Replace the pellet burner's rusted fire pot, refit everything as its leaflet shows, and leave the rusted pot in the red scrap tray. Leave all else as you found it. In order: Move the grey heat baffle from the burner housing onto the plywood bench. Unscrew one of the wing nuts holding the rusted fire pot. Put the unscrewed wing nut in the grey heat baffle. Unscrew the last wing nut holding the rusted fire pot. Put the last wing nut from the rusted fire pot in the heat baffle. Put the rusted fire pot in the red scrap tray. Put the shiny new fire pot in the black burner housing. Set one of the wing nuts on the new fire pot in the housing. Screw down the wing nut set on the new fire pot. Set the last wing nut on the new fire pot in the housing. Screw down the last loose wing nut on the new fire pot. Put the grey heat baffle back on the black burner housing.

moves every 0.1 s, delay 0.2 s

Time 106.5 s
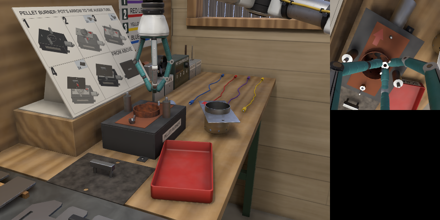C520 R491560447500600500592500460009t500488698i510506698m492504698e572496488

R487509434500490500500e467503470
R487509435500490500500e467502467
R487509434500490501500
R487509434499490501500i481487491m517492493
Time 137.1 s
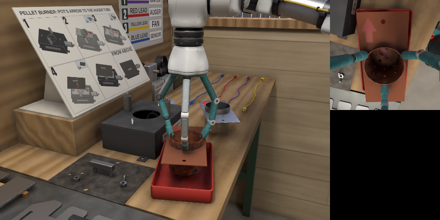C520 R512572400500600500579500439070t500458699i535520699m464520699e561495477

hold
hold
hold
R501499498t500510499i488492498m512491498
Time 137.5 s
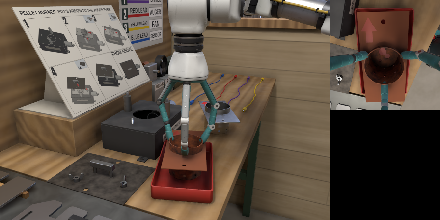C520 R511574400500600500579500439070t500457699i535520699m464520699e560496477

Rt500499500i500500501m500500501
Ri501500500m499500500
Rt500499500i501501500m499501500
Rt500499500i502501500m499501500
Rt500498500i502501500m498501500
Rt500492500i508505500m493504500
Rm493504500
R500499499t500496500
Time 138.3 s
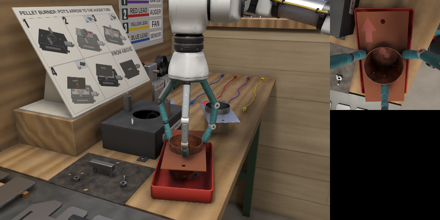C520 R512574400500600500579500439086t500449699i542524700m458524700e560496477

hold
hold
Rm500501500
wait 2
R500485499
R501472501
R506466512500499500500
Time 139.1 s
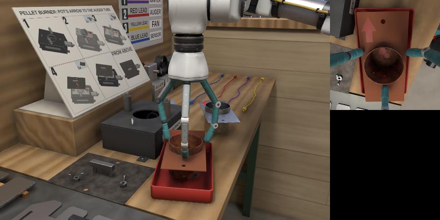C520 R511574400500600500579500439091t500447699i545526699m455526700e561496477

R513471525500498500500e525486519
R519482540500497500500
R524492550500496500500
R526498554500496499500
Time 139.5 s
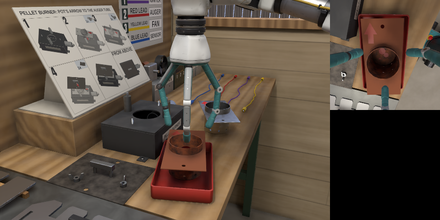C520 R515564407500600499580500440092t500447699i545526699m455526699e568491483

R526500555501496499500e548510535
R526500555501496499500e551508531
R526501555501496500500
R526501554500496500500
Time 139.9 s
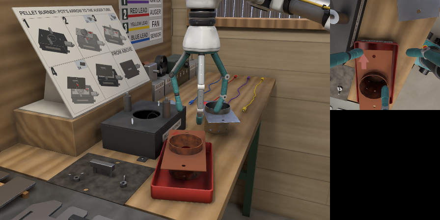C520 R523563427500600499583500444092t500447699i545526699m455526699e584494495

R526501555501496500500
R525500555501495499500
R525500554501495499500e554511518
R524500551501496500500
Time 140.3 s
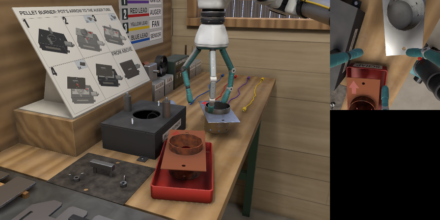C520 R532564446500600499586500448092t500447699i545526699m455526699e603498504

R522500546501497500500
R515500530
R507499515
hold
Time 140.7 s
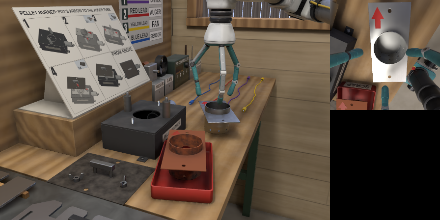C520 R540564462500600499588500452092t500447699i545526699m455526699e619502508

hold
hold
hold
hold
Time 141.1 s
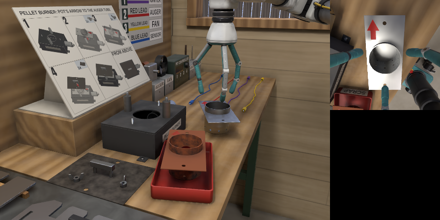C520 R540564463500600500588500452092t500447699i545526699m455526699e619502508

R500508498
R501516497
R501522497
R501520498
R501518498
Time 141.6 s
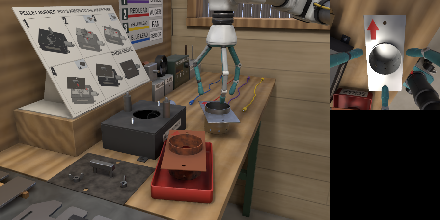C520 R540569463500600500588500452092t500447699i545526699m455526699e619504508

R500515498
hold
R500504499
hold
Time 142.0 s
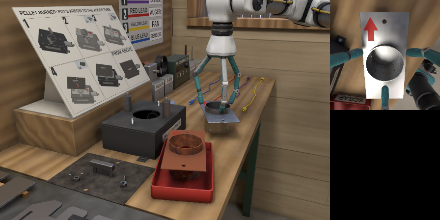C520 R540575463500600500588500452092t500447699i545526699m455526699e619507508

Rt500503500i497499500m502498500
Rt500509500i493496500m507496500
Rt500512500i490494500m510494500
Rt500501500i499499500m501499500
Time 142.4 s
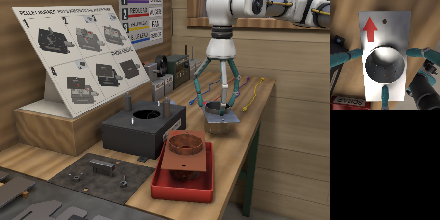C520 R540575463500600500588500452088t500449699i543525699m456525700e619507508

Rt500506500i492496499m508496499
Rt500514498i483490497m517490497
Rt500523496i472484494m527484494
Ri473484493
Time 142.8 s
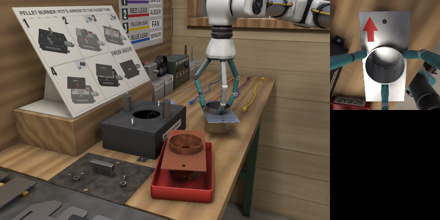C520 R540575463500600500588500452071t500458699i536521699m464521699e619507508

hold
Ri474483493
hold
R501495499
R501491499
R500487499
R500484498e502493499
R500482498e503490499
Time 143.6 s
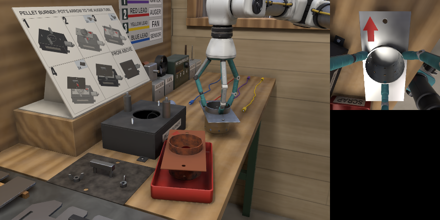C520 R540574463500600500588500452070t500458699i536521699m465520699e619506508

R500479498
R500484498
hold
hold
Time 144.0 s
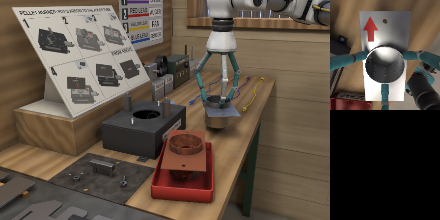C520 R540569463500600500588500452070t500458699i536521699m465520699e619503508

hold
R494484497500502500500i475482493
R485471494500504500500
R470459490500507500500
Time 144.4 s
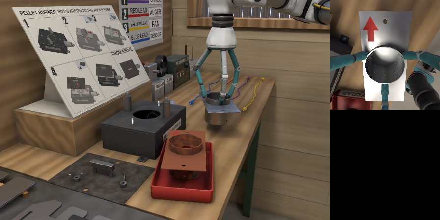C520 R539566463500600500587500451070t500458699i536521699m465520699e619503508

R458456487500510500500
R450455485500512500500e453474483
R448455484500513500500e454472480
R449455484500513500500
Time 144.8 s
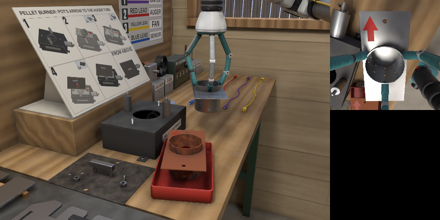C520 R525552459500600499581499441070t500458699i536521699m465520699e606495504

R449455484501513501500
R449456484501513501500
R448456485501512501500
R448456484500512501500
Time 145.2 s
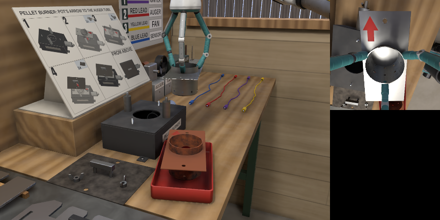C520 R507537455501600500571499429070t500458699i536521699m465520699e589486495

R450460484500512501500e461472460
R457483486500511501500e470477466
R467510489501509500500i475481493m525486494e479492478
R480538494e488512496
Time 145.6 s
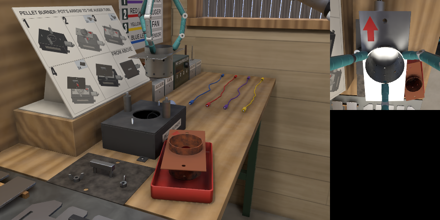C520 R492527450501600499562499421070t500458699i536521699m465520699e575477482

R491554497e494524508
R499558499e500527514
R502552499e501525513
R502533498500500501500e502516509
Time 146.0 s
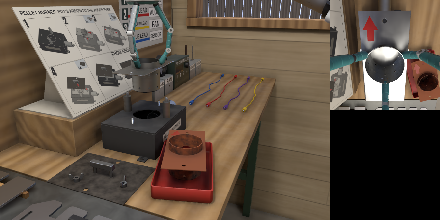C520 R487543449501600500558499419070t500458699i536521699m466521699e571482482

R501515498m523485494
R500502498
hold
hold
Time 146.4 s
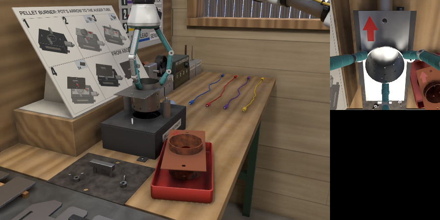C520 R487552449500600500558500419070t500458699i536521699m466521699e572486484

hold
R501504498500501500500
R501512497
R500521497
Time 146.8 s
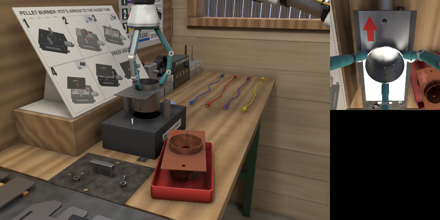C520 R487552449500600500558500419070t500458699i536521699m466521699e572486484

R500525498500501500500
R500525498
R501523499
R501519498i475481493m522484494e500508503
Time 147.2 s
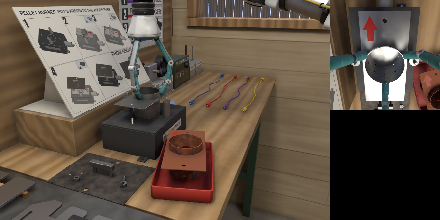C520 R487562449500600500557499418070t500458699i536521699m466520699e571491485

R501514498
R501510498
R501508498
R501509499
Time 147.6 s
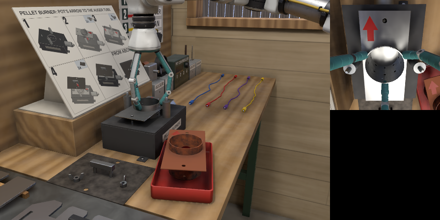C520 R487568449500600499557499418070t500458699i536521699m466520699e571493486

R501508499
R501505498
hold
hold
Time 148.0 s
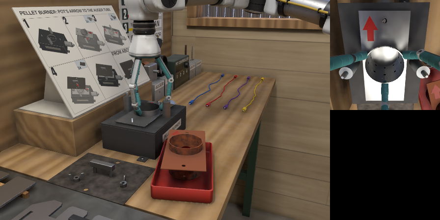C520 R487571449500600499557499418070t500458699i536520699m466520699e571495487

hold
R500499499t500516498i481486496m517489496
Rt500505499i494495499m506496499
Rt500499500i501500500m499500500
Rt500499500i501500500m499500500
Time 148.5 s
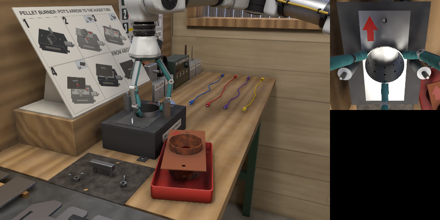C520 R487571449500600500557500418071t500457699i537521699m465520699e571495487

Rt500498500i501501500m498501500
Rt500498500i501501500m498501500
Rt500495500i504502500m494503500
Rt500493500i507504500m492505500
Rm493504500
Ri503502500
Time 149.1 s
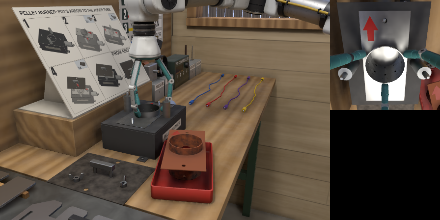C520 R487571449500600500557500418088t500449699i544525700m457525700e571495487

hold
hold
R501484498t500506501i495497500m505497500
R501468498t500512501i490494500m510494500
R500451496500499500500t500512500i490494500m510494500e501478493
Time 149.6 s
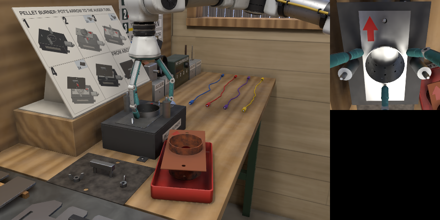C520 R487569449500600499557499418085t500452700i542524700m458524699e571495486

R500447491500497500500t500512500i490494500m510494500e500474490
R496457476501491500500t500512500i490494500m510494500
R494474460501485500500t500512500i489494500m510494500
R492497448500480500500t500506500i489494500m510494500
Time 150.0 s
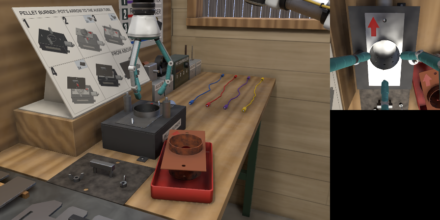C520 R486555446500600500560500420057t500467700i531518700m469517700e571487483

R491514444500479500500t500506500i495497500m505498500
R492524443500478500500t500501500i499500500m501500500e473512478
R492526443500478500500t500507498i494497498m506497498e473512476
R493527443500478500500t500501500i498499500m502499500e473513474
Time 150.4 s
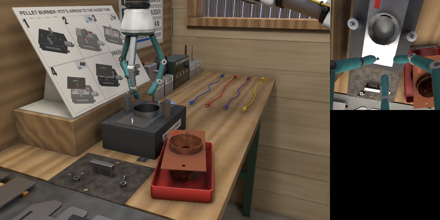C520 R483557429500600500577500436038t500475700i522513700m478513700e562488476

R492528443500478500500t500506498i494496498m506496498e474516474
R492528443500478500500t500498501i502501501m499501501e473516470
R492527443499478500500
R493527443499478501500
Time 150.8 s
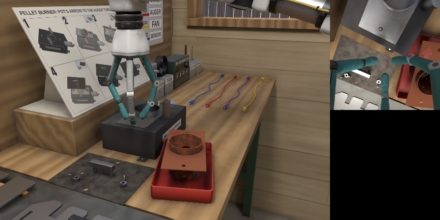C520 R480568407501600500592500462030t500478699i518511699m482511699e552492466

R492528446499479501500
R493529455500483501500m499500500
R496529466500488500500
R498520481500493501500e492511488
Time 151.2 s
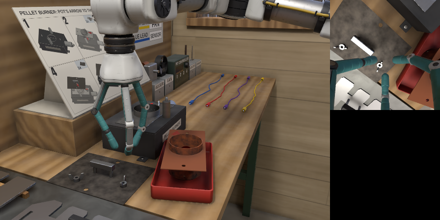C520 R477578390500600500599500484034t500477700i520512699m480512699e544499455

hold
R500502498
hold
hold
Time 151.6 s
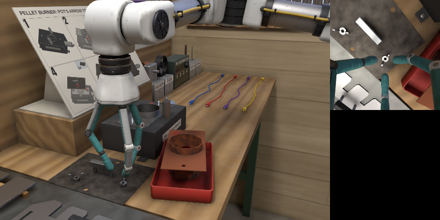C520 R477582387500600500599500488034t500477700i520512699m480512699e542502452

hold
R501509499
R501519499500501500500
R501524499
R501521499
